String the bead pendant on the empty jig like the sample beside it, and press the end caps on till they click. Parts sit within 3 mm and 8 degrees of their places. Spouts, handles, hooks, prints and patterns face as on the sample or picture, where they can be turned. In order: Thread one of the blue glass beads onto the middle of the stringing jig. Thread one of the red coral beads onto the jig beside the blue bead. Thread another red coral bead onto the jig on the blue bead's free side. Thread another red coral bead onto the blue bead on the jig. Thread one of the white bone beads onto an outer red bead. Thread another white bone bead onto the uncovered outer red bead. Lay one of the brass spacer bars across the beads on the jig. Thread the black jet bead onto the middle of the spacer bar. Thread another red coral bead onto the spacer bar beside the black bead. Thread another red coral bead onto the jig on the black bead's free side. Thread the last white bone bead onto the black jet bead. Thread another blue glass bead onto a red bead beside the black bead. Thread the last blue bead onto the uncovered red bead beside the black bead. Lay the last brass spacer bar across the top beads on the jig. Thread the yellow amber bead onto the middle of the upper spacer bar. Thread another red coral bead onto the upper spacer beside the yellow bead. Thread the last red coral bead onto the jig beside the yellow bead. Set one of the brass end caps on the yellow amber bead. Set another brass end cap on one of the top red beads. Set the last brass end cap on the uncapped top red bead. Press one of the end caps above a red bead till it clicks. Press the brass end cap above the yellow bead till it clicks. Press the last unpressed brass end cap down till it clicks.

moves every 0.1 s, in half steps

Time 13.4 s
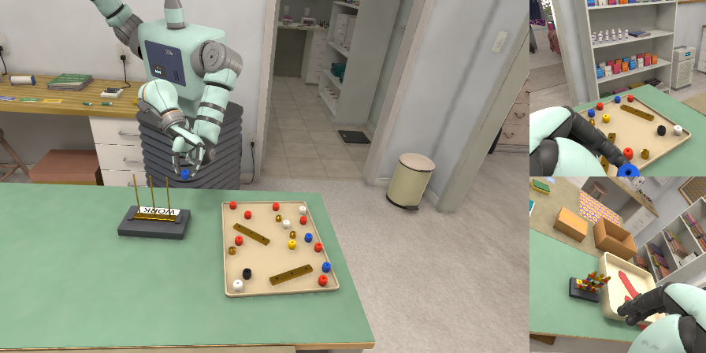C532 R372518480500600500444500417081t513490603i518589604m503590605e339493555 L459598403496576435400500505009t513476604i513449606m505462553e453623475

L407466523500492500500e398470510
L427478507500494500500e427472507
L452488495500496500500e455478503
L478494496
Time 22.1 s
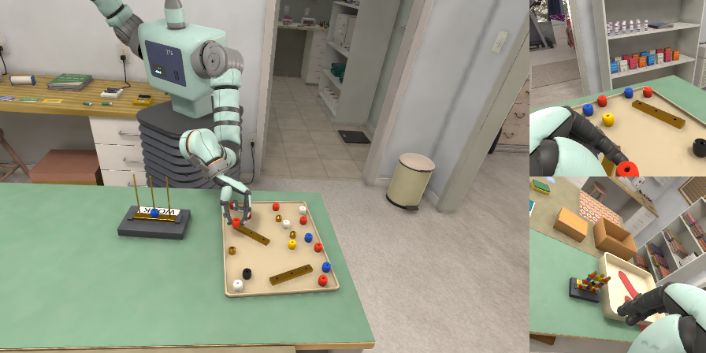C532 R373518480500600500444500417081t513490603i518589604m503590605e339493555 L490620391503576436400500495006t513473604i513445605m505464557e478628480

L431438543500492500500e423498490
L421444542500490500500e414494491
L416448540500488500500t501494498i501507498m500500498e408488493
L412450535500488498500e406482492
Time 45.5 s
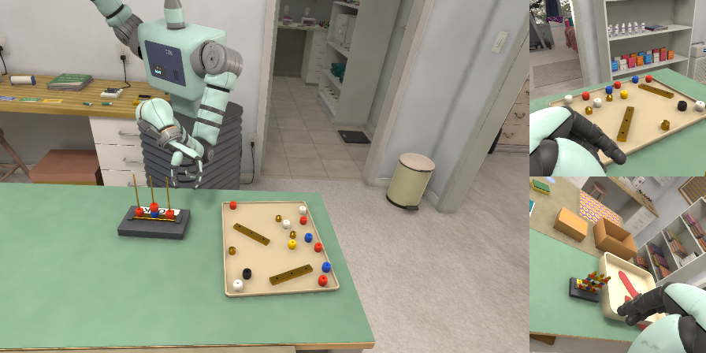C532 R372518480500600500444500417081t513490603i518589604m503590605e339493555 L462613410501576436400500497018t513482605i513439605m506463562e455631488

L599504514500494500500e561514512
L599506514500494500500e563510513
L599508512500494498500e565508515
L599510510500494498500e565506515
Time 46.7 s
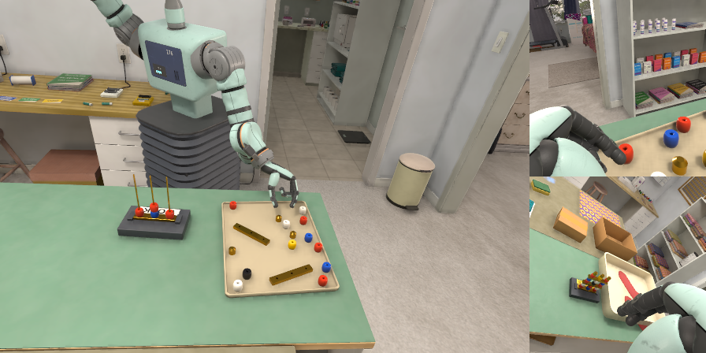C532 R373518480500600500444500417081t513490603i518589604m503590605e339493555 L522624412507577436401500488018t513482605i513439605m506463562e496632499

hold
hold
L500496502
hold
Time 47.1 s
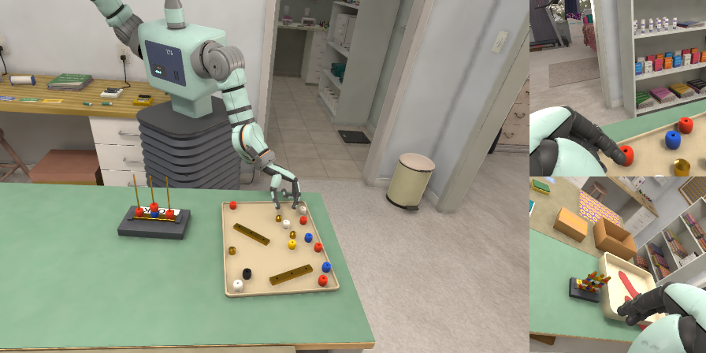C532 R372518480500600500444500417081t513490603i518589604m503590605e339493555 L522624411507577436401500488018t513482605i513439605m506463562e497632499

L501502494
L501508486
L502514476
L503520472
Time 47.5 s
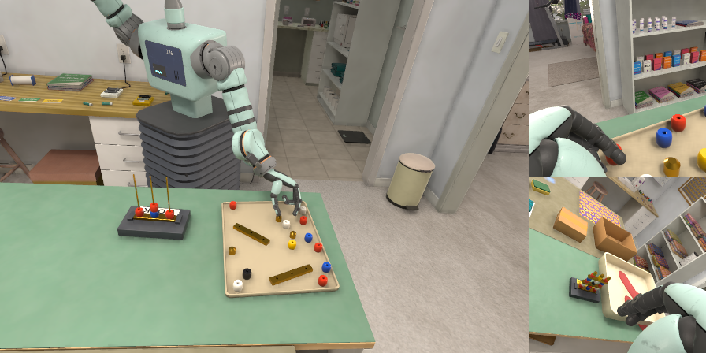C532 R372518480500600500444500417081t513490603i518589604m503590605e339493555 L523628407508577436401500488018t513482605i513439605m506463562e497631498

L500524478
L501522486t500497500i500503500
L501512494t500495500i500505500
L500502502t500495500i500505500
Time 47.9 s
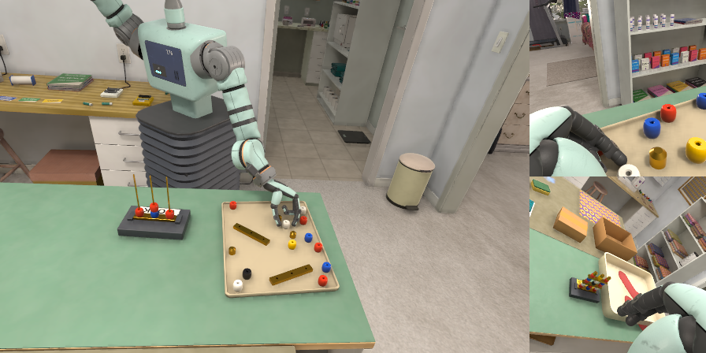C532 R372518480500600500444500417081t513490603i518589604m503590605e339493555 L523632404507577436401500488013t513479605i513443605m506463562e498630497

L500498504t500495500i500505500
Lt500496500i500505500
Lt500496500i500505500
Lt500498499i500503499
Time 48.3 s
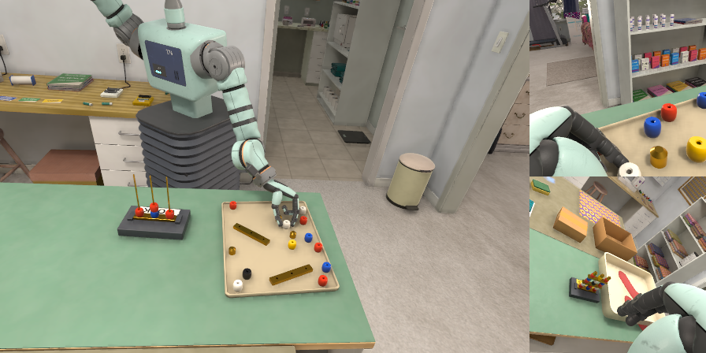C532 R372518480500600500444500417081t513490603i518589604m503590605e339493555 L523632404507577436401500488009t513476605i513446606m506463562e498631497

Lt500494498i501506498m500500498
Lt500493498i501507498m500500497
L500490502t500492498i501508498
L500474502m500500497e503496490
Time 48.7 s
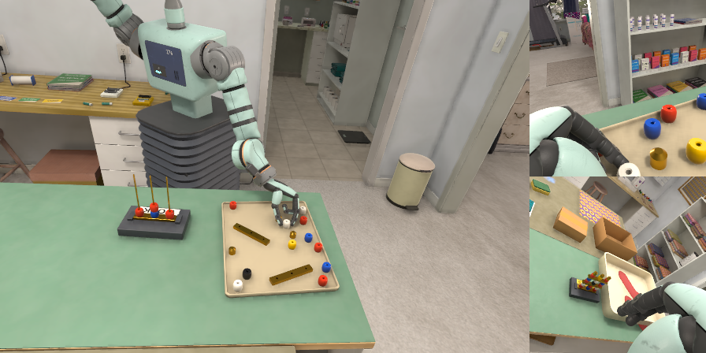C532 R372518480500600500444500417081t513490603i518589604m503590605e339493555 L523631404507577436401500488008t512475604i513447605m506463560e498630497

L496458504t501493498m500500497e498494484
L475446506e477498473
L451438505500498500500e454502463
L427440507500496500500m500500497e434504457
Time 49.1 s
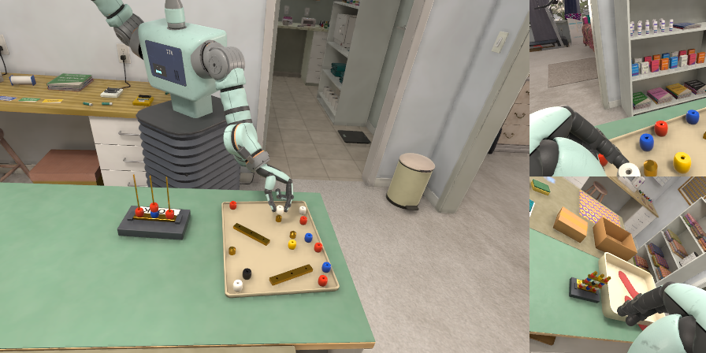C532 R373518480500600500444500417081t513490603i518589604m503590605e339493555 L516620405508577436401500487007t512475604i513447605m506463557e493630491

L409446509500496500500e418504457
L399452508500496500500e410500461
L397456507500494500500e407494464
L395458507500492500500m500499499e407488468
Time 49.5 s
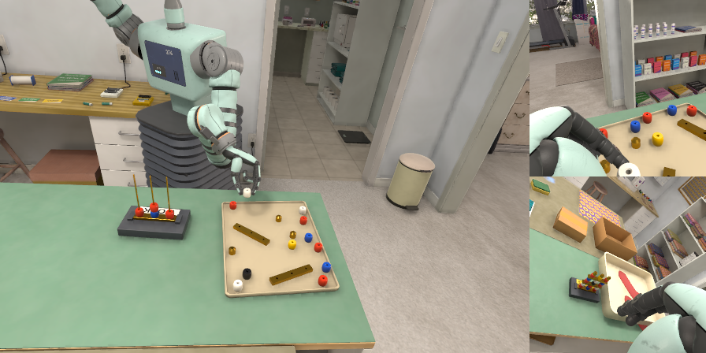C532 R372518480500600500444500417081t513490603i518589604m503590605e339493555 L494610406510577437401500484007t512475604i513447605m506463555e474630483

L395460507500492500500
L395462507500494500500
L393464505500494500500
L393466503500494500500
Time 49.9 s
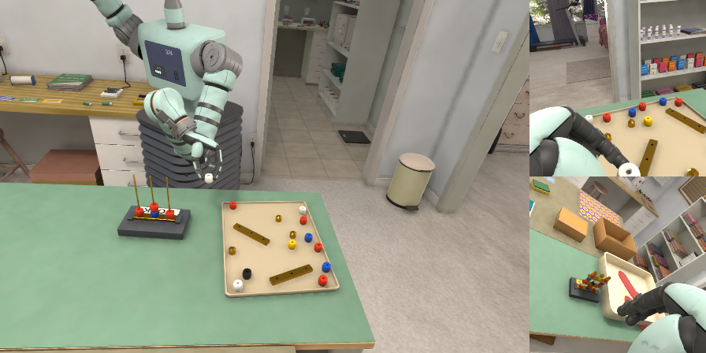C532 R372518480500600500444500417081t513490603i518589604m503590605e339493555 L471602407514577437402500478008t512475604i513447605m506462554e453625478

L393468503500494500500e400462500
L393468503500494500500
L393468501500494500500e424456498
L394470495e443456490
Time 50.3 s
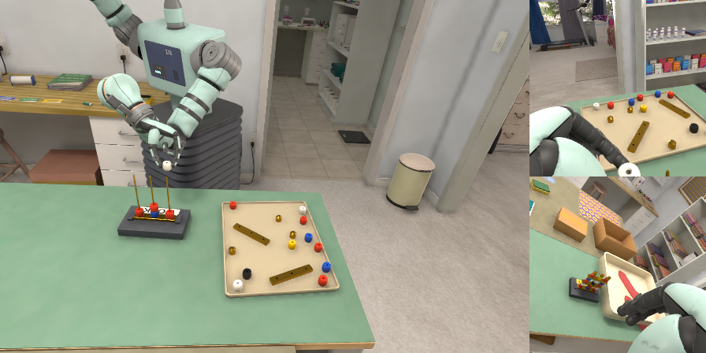C532 R372518480500600500444500417081t513490603i518589604m503590605e339493555 L447596407517577438404500474008t512475604i513447605m506462554e433617478

L400474492500498500500e453456487
L425482488500498500500e465462488
L451488487e477472490
L477494494e489484493
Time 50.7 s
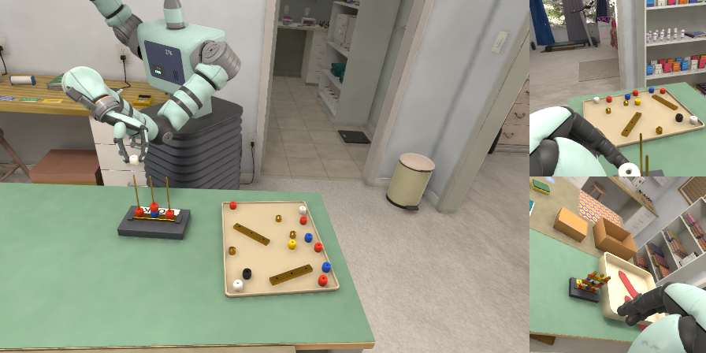C532 R372518480500600500444500417081t513490603i518589604m503590605e339493555 L432593404519577438404501472008t512475604i513447605m506462554e425608476

Lt502493499
hold
hold
hold
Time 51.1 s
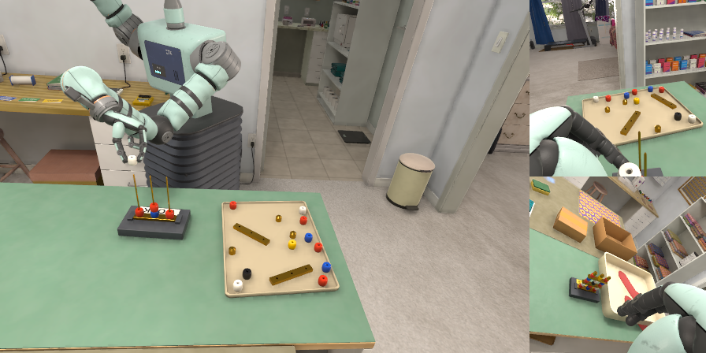C532 R372518480500600500444500417081t513490603i518589604m503590605e339493556 L432593404518577438404500473008t513475605i513447605m506462554e424608476

hold
L505498494
L507498487
L508498483
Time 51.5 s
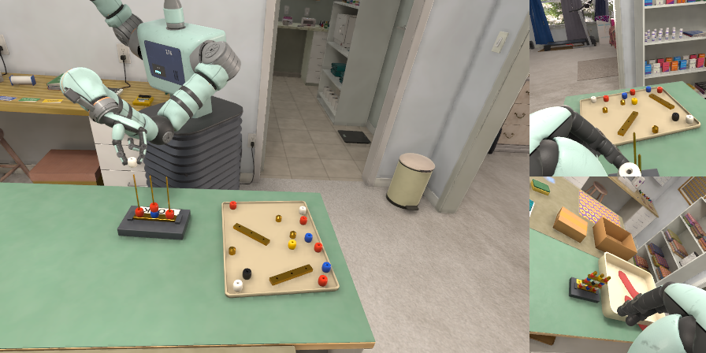C532 R372518480500600500444500417081t513490603i518589604m503590605e339493555 L432593401518577438404500473008t513475605i513447605m506462554e425608475

L508500481
L506502484
L505504490
L502506496e496498504
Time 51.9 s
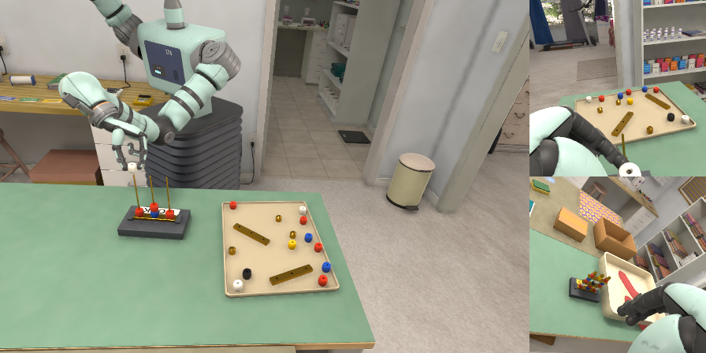C532 R372518480500600500444500417081t513490603i518589604m503590605e339493555 L434595398518577438404500473008t513475605i513447605m506462554e427607472

L502506502
L502508504
L500516502
L500532502
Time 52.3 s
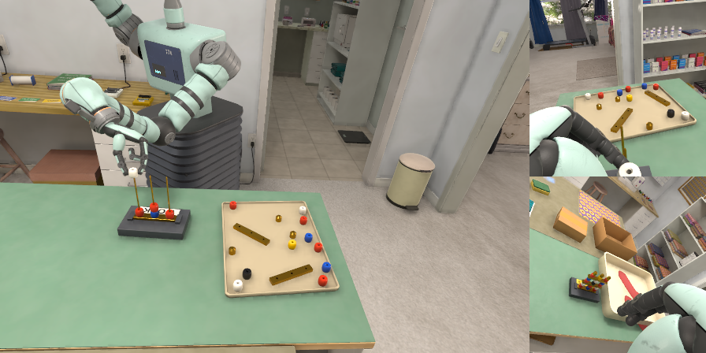C532 R372518480500600500444500417081t513490603i518589604m503590605e339493555 L433598398518577438404500473008t513475605i513447605m506462554e426608474

L502550502
L500570502
L500580502
L502570502
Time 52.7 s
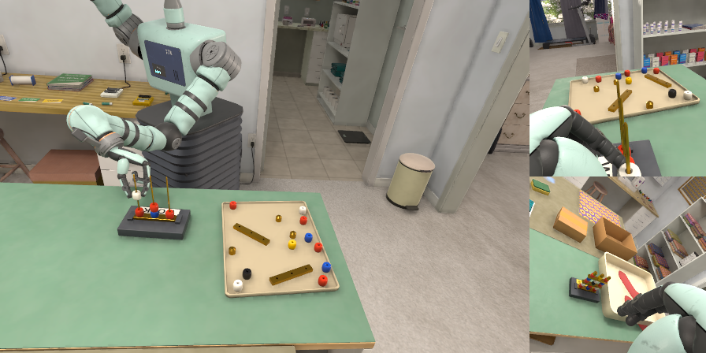C532 R372518480500600500444500417081t513490603i518589604m503590605e339493555 L433615398518577438404501473008t513475605i513447605m506462554e430614478

L502552502t501495499i501505499
L500528502t500498500i500502500
L500508502t500501500i500499500
L502500502t500501500i500499500
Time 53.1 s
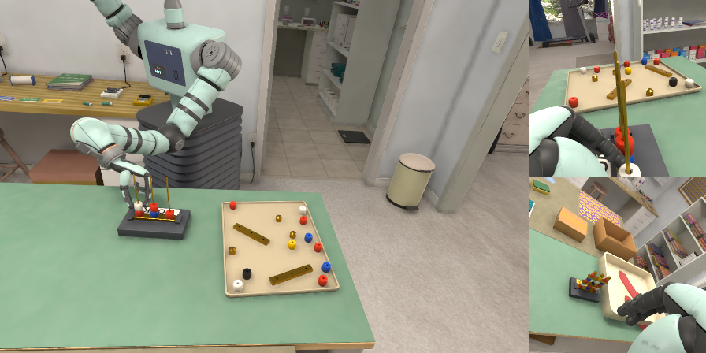C532 R372518480500600500444500417081t513490603i518589604m503590605e339493555 L433621398518577438404500473010t513476605i513446606m506462554e432617480

Lt500502500i500498500
Lt500502500i500498500
Lt500504500i500497500
Lt500503500m500500502
Lt500501500m500501505
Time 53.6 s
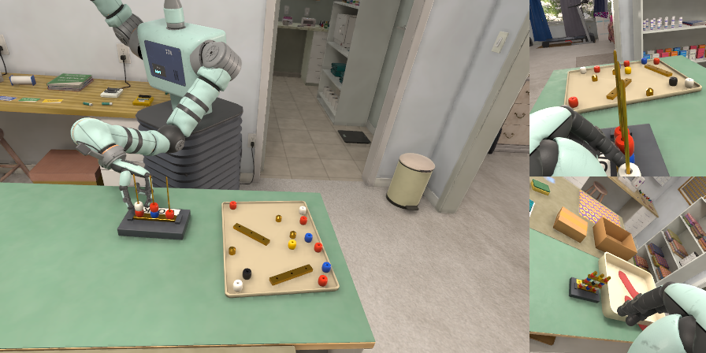C532 R372518480500600500444500417081t513490603i518589604m503590605e339493555 L434621398518577438404500473015t513480605i513443606m506462554e432617480

L500494504m499500505
L497486514m499500505
L495476526t500501500i500499500m500500504
L499468534t500503500i500497500m500501503
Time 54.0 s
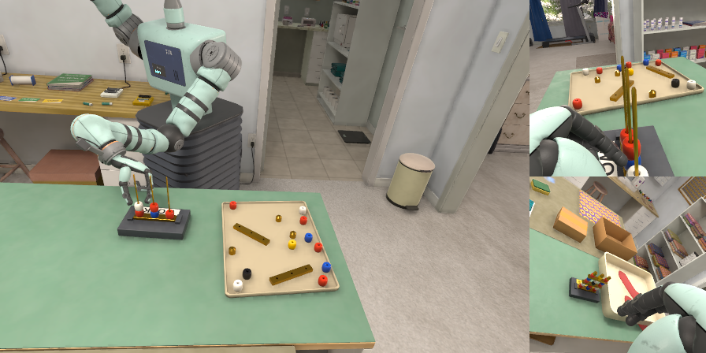C532 R372518480500600500444500417081t513490603i518589604m503590605e339493555 L433618400518577438404500473015t513479605i513442606m505463560e430617482

L512466537500504500500m500500501e509516513
L546472537500514500500m500500501e551538509
L583480533500524500500e577550514
L604488529500530500500e584550523
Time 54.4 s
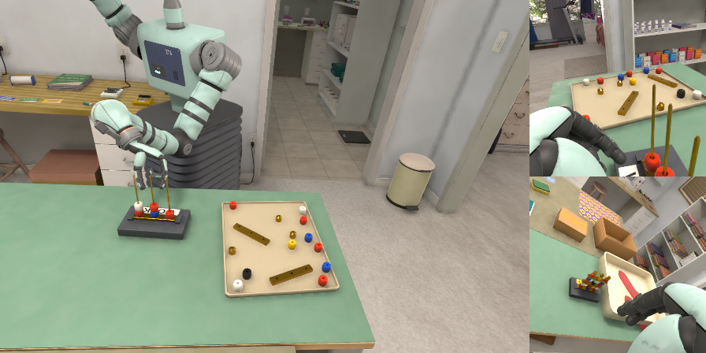C532 R372518480500600500444500417081t513490603i518589604m503590605e339493555 L442613408511577437401500483019t513482605i513439606m505463562e439625485

L610494525500534500500e592546524
L604496521500536500500e602538521
L597496518500536498500e613528520
L589498515500536498500e614520522
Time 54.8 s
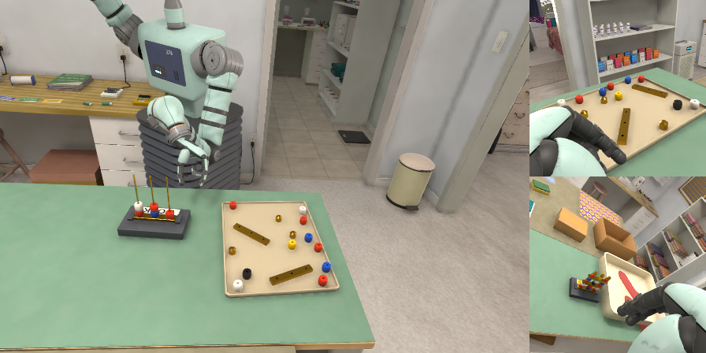C532 R372518480500600500444500417081t513490603i518589604m503590605e339493555 L464612413493577436401500511019t513482605i513439606m505463562e462633491

L583500513500538500500e610512527
L579500512500538500500e609504533
L577498512498538500500e611496539
L573500512500538500500e612486546
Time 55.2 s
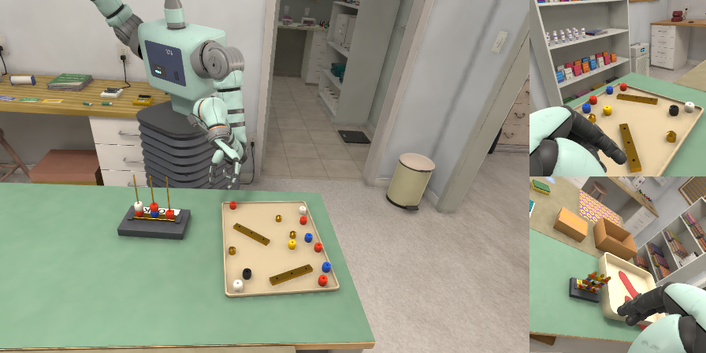C532 R372518480500600500444500417081t513490603i518589604m503590605e339493555 L482613415475577441408500539019t513482605i513439606m505463562e487635498

L573500512500538500500
L573500510500538500500
L573502510500538500500
L575504510500538500500
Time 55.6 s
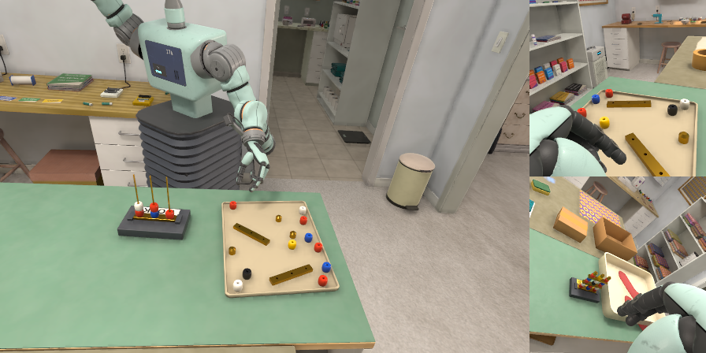C532 R373518480500600500444500417081t513490603i518589604m503590605e339493555 L498614417459577451423500564019t513482605i513439606m505463562e510628510

L577504510500538500500
L581506510498536500500
L588508509498536502500
L595510510500538500500e541464510
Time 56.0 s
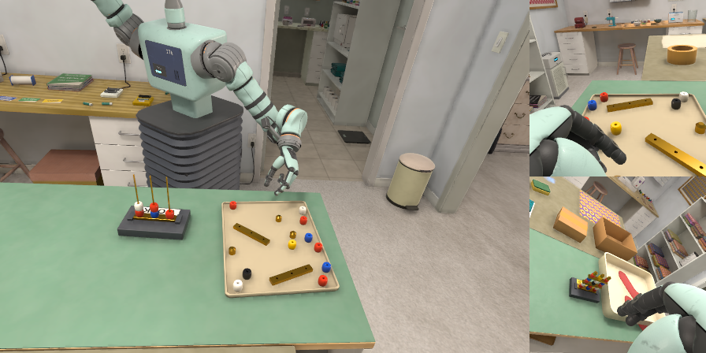C532 R372518480500600500444500417081t513490603i518589604m503590605e339493555 L516616419446577465445500583019t513482605i513439606m505463562e523619519

L601514510500536500500e535466494
L601518510498532500500e528470483
L595524510498528498500e523472472
L570526507500522498500
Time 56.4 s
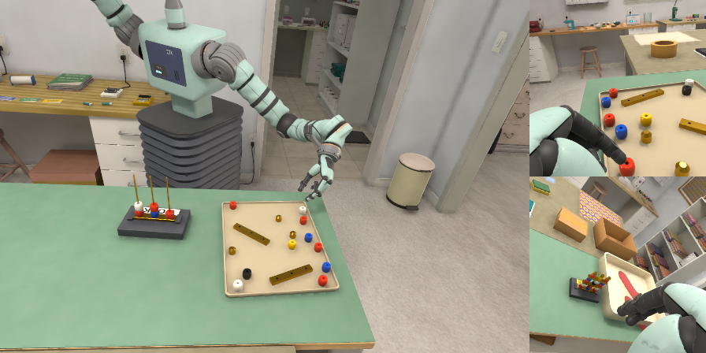C532 R372518480500600500444500417081t513490603i518589604m503590605e339493555 L538621421439576479468500595019t513482605i513439606m505463562e530612516

L540524506500514498500
L518512504
hold
L498498504500500500500
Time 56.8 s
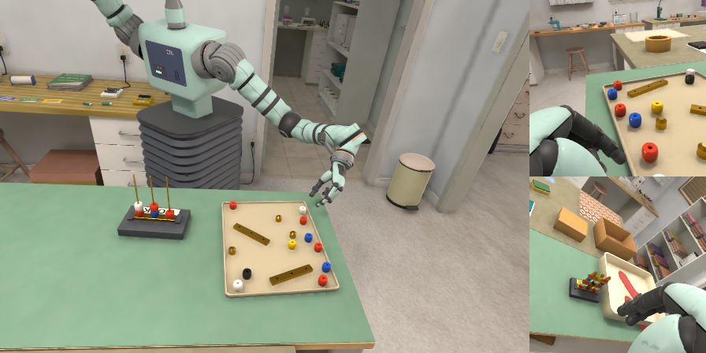C532 R372518480500600500444500417081t513490603i518589604m503590605e338493555 L544624421438577483474500596019t513482605i513439606m505463562e531610513

hold
hold
L492502499
L484508496
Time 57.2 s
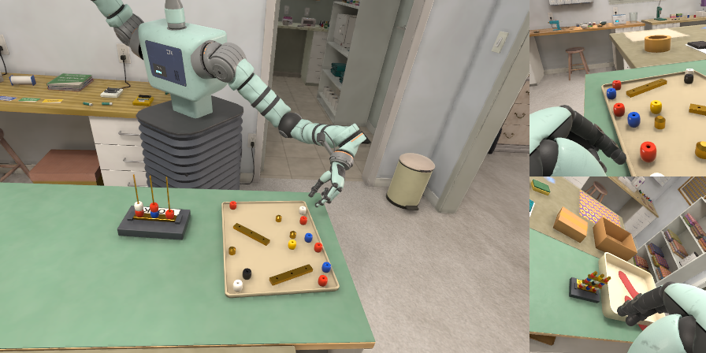C532 R372518480500600500444500417081t513490603i518589604m503590605e339493555 L543625421438576483474500596019t513482605i513439606m505463562e530611513

L474514495
L468520495
L474524495
L484522498t500495500i500505500
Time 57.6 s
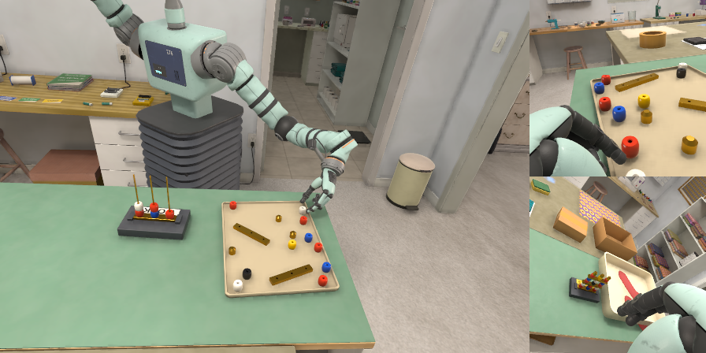C532 R372518480500600500444500417081t513490603i518589604m503590605e339493555 L537630420438576483474500596019t513482605i513439606m505463562e527614513

L492514501t500493500i500507500
L498504502i500507500
Lt500494500i500507500
Lt500495500i501507500
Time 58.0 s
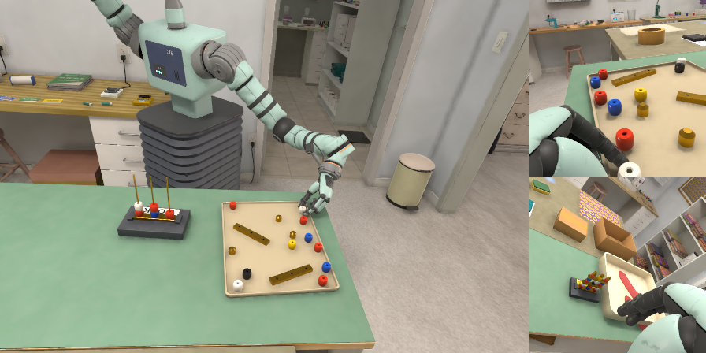C532 R372518480500600500444500417081t513490603i518589604m503590605e339493555 L536632419438576483474500596009t513476605i513446606m505463562e526616513

Lt500498499i500504499
Lt500494498i501507498m500500499
Lt500491497i501509497m500500497
Li501508497
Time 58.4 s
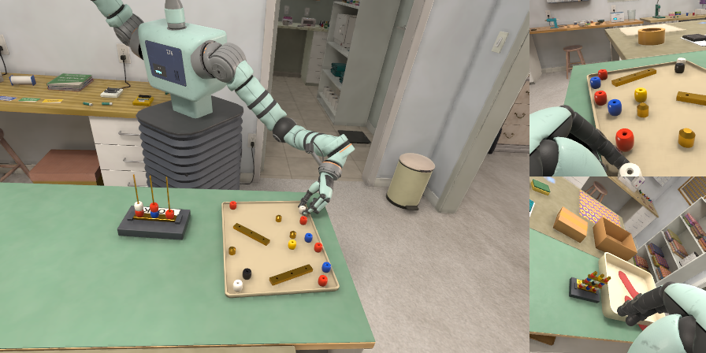C532 R372518480500600500444500417081t513490603i518589604m503590605e339493555 L536632419438576483474500596008t513475605i513448606m505463561e526616513

L498492502t500490497i501509497m500500497
L498476502t501491498m500500497
L496460504
L482448500500496500500e510490503
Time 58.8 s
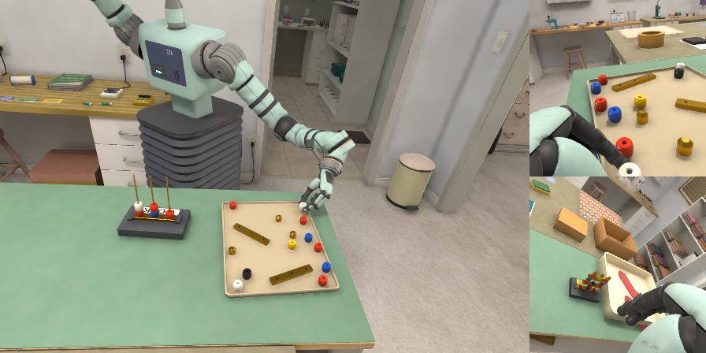C532 R372518480500600500444500417081t513490603i518589604m503590605e339493555 L536628419438576483474500596007t513475605i513448606m506463558e528614513

L464440498500492500500m500500497e508492505
L440438494500488500500e503496508
L421442490500484500500e500502504
L411450489500480500500m500500498e496506498
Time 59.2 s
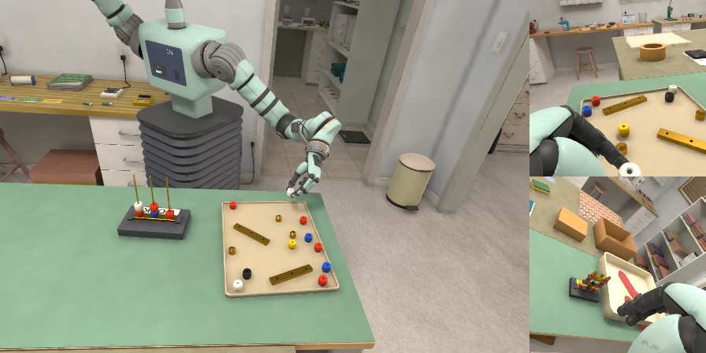C532 R372518480500600500444500417081t513490603i518589604m503590605e339493555 L524616417440577478465500594007t513475605i513448606m506463555e528613515

L409454489498478502500e493506489
L407456488498476502500e492504479
L405458488500474502500e494500465
L405460486500472502500e491498449
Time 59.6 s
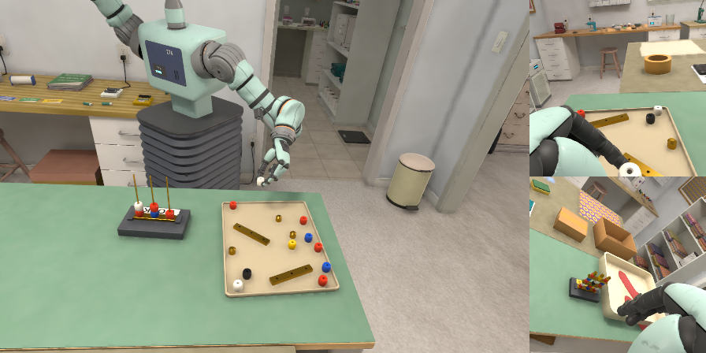C532 R372518480500600500444500417081t513490603i518589604m503590605e339493555 L503607414446577467448500585007t513475605i513448606m506463553e527614510

L403462486500470502500e487494432
L403464486500472502500e482488420
L403466484500474502500e475484409
L403466484500476502500e464480400
